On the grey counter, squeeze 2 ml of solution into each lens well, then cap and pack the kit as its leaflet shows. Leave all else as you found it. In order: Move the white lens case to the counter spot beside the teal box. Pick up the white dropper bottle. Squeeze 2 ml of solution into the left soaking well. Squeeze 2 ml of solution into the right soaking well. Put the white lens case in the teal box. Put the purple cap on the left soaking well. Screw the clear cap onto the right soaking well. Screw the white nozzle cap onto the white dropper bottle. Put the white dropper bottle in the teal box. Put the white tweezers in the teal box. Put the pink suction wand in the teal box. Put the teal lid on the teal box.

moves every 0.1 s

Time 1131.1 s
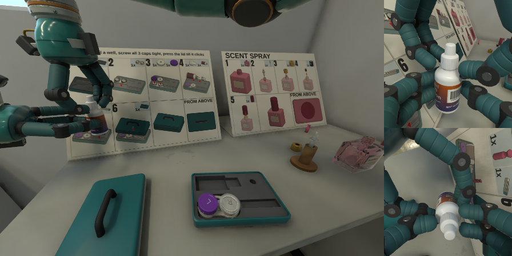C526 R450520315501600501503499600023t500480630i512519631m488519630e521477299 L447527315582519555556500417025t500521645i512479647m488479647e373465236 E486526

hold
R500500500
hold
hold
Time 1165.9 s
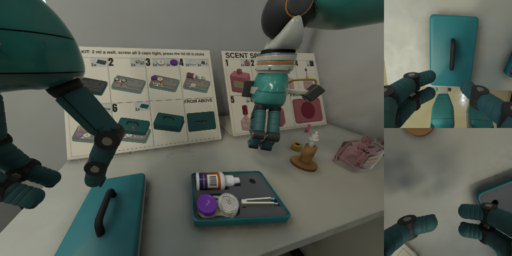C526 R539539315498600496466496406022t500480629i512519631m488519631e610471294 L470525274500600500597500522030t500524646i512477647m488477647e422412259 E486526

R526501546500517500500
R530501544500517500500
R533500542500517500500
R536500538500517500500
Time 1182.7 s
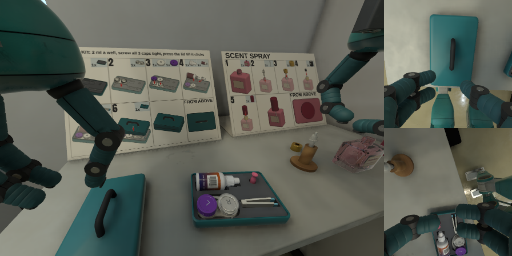C526 R554517287500600497493497400017t500483630i512516631m488516631e621491280 L470525274500600500597500522030t500524646i512477647m488477647e422412259 E486526

hold
hold
hold
L500508503
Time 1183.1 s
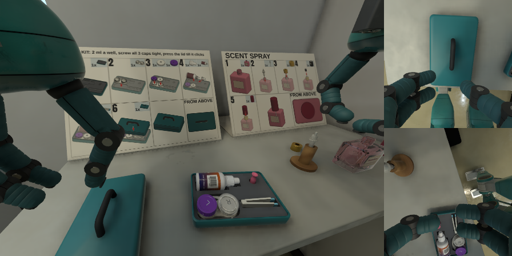C526 R554517287500600497493497400017t500483630i512516631m488516631e621491280 L470525274500600500597500522030t500524646i512477647m488477647e422412259 E486526

L500517507
L501523509
L501524510
L500524509
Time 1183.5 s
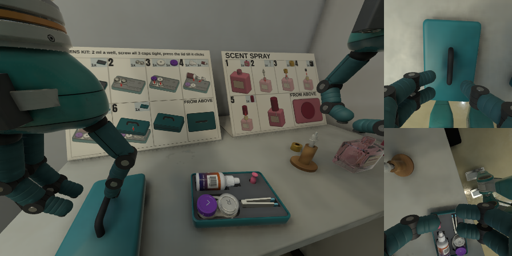C526 R554517287500600497493497400017t500483630i512516631m488516631e621491280 L471535278500600500597500522030t500524646i512477647m488477647e425418265 E486526

L500522508
L500519505
L500515502
L500508500
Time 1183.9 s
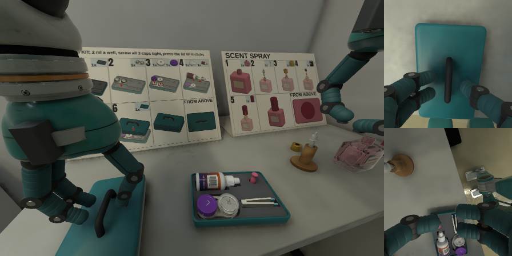C526 R554517287500600497493497400017t500483630i512516631m488516631e621491280 L470543279500600500597500523030t500524646i512477647m488477647e427424269 E486526

L500502500
L500500500
hold
Lt500496500i500505500m500505500
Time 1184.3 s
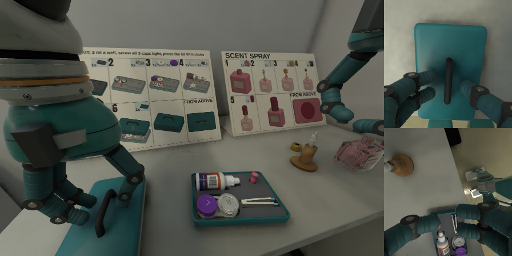C526 R554517287500600497493497400017t500483630i512516631m488516631e621491280 L471543279500600500597500523029t500524646i512477647m488477647e428424270 E486526

Lt500495500i500506500
Lt500495500m500505500
Lt500495500i500506500m500505500
Lt500495500i500506500m500505500
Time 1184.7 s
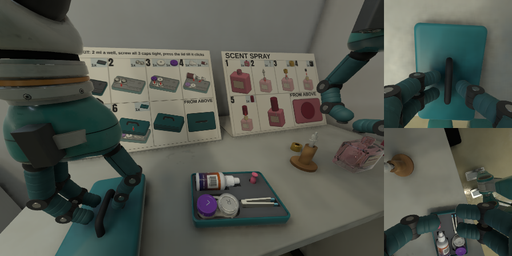C526 R554517287500600497493497400017t500483630i512516631m488516631e621491280 L471543279500600500597500523017t500518646i512484647m488483647e428424270 E486526

Lt500495500i500506500m500505500
Lt500495500i500506500m500505500
Lt500495500i500506500m500505500
Lt500495500i500506500m500506500
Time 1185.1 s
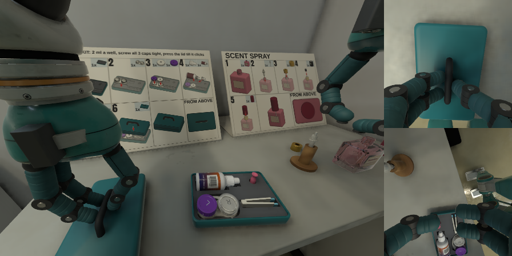C526 R554517287500600497493497400017t500483630i512516631m488516631e621491280 L470543279500600500597500523007t500513646i512489648m488489647e428424270 E486526

Lt500500499i500501499m500506500
Lt500496498i500505498m500503499
Lt500489495i500509496m500507496
Lt500482492i500513494m500510494
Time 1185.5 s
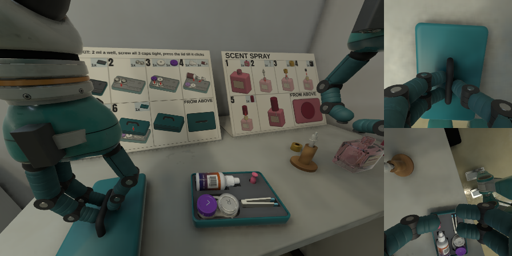C526 R554517287500600497493497400017t500483630i512516631m488516631e621491280 L471543279500600500597500523004t500512646i512491647m488490647e428424270 E486526

Lt500481491i500514494m500512494
hold
L500498500t500483492e502497499
L500488500e498490493
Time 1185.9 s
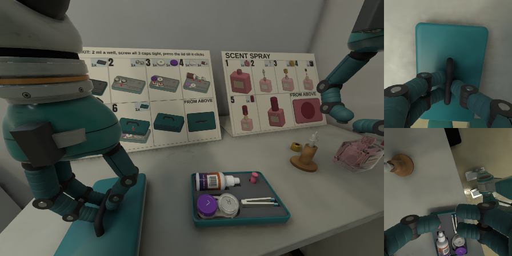C526 R554517287500600497493497400017t500483630i512516631m488516631e621491280 L471542279500600500597500523003t500511645i512491647m488490646e428424269 E486526

L501475500500499500500e493482487
L506461501500495500500
L513456502500490500500
L525468505500480500500
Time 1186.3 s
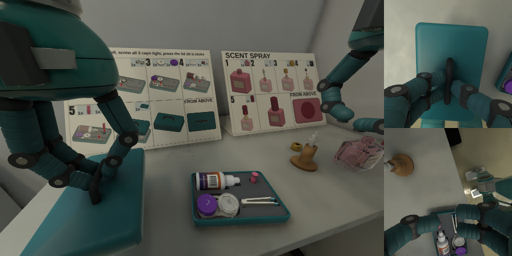C526 R554517287500600497493497400017t500483630i512516631m488516631e621491280 L474526280500600500594500533003t500511645i512491647m488490646e425415263 E486526

L537484507500471500500
L543495508500466501500e546493506
L544498509500465500500e548496505
L543500508500465500500
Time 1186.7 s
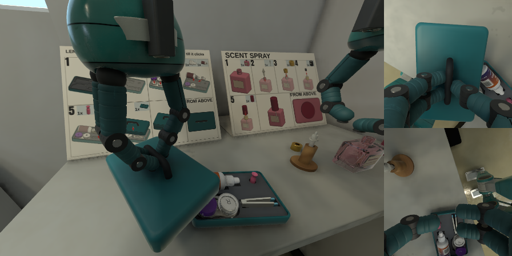C526 R554517287500600497493497400017t500483630i512516631m488516631e621491280 L492524283500600500567500574003t500511645i512491647m488490646e442412264 E486526

L542500508500465500500
L542500508500465500500
L542501508501466499500
L542504508501467499500
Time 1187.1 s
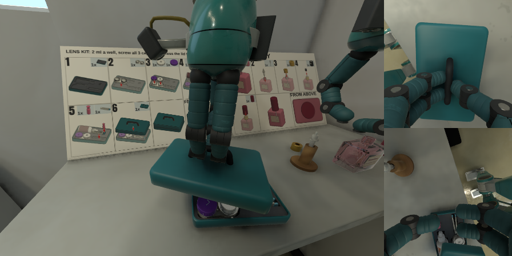C526 R554517287500600497493497400017t500483630i512516631m488516631e621491280 L511524286500600499522501598003t500511645i512491647m488490646e460413264 E486526

L538508508501469500500
L525516505500479500500
L510520502500491499500
L502514501500497499500
